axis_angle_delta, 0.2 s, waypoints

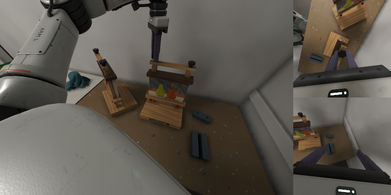R 314 -180 1242, 64 0 -76, 0 -100 0, 128. L 536 348 1139, 0 0 -100, 59 81 0, 30. Base. Head 41 45. Camera 131 53 1348, 53 46 -71, 65 -76 0

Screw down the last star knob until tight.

right position: 0.0 0.0 0.0
left position: 0.0 -0.1 0.0; rotation: 0.00 0.00 -1.00 29.6; gripper: 2.5
